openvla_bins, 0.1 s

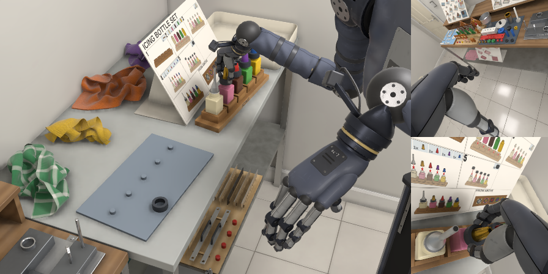R 66 -195 1654, 0 79 61, -41 -56 72, 35, tips 15 21 124, 24 70 125, 6 71 125, -10 43 56, -22 41 51. L 145 120 757, 0 79 62, 90 -27 34, 96, tips 15 12 123, 21 -106 124, 4 -106 125, -13 -107 122, -28 -104 102. Camera 997, 0 -79 -62

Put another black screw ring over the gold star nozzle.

128 128 127 128 148 144 53 128 128 128 128 128 128 128 128 128 128 128 128 128 128 128 128 128 128 128 128 128 255 128 128 128 128 128 128 128 128 128 128 128 128 128 128 128
